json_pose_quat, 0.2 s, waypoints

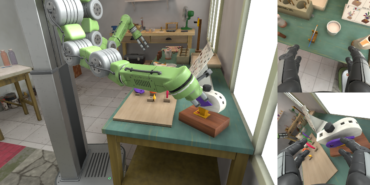R 590 -319 185, 38 81 -45, 51 -59 -63, 88, tips 19 -52 147, 18 52 146, -18 51 146, -18 -51 147. L 409 550 201, 57 2 -82, 4 -100 0, 126, tips 18 74 147, 18 -74 147, -18 -74 147, -18 74 147. Base. Camera 399 -1003 490, -4 91 -41, 100 2 -4
{"right": {"position": [0.590, -0.319, 0.185], "rotation": [0.430, -0.838, -0.150, -0.301], "gripper": 0.088, "thumb": [0.019, -0.052, 0.147], "index": [0.018, 0.052, 0.146], "middle": [-0.018, 0.051, 0.146], "ring": [-0.018, -0.051, 0.147]}, "left": {"position": [0.409, 0.550, 0.201], "rotation": [0.007, -0.954, -0.018, -0.300], "gripper": 0.126, "thumb": [0.018, 0.074, 0.147], "index": [0.018, -0.074, 0.147], "middle": [-0.018, -0.074, 0.147], "ring": [-0.018, 0.074, 0.147]}, "base": [0.000, 0.000, 0.000]}

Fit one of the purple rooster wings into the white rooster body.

{"right": {"position": [0.592, -0.311, 0.193], "rotation": [0.347, -0.850, -0.283, -0.277], "middle": [-0.018, 0.052, 0.146], "ring": [-0.018, -0.052, 0.146]}, "left": {"rotation": [0.006, -0.954, -0.019, -0.300]}}
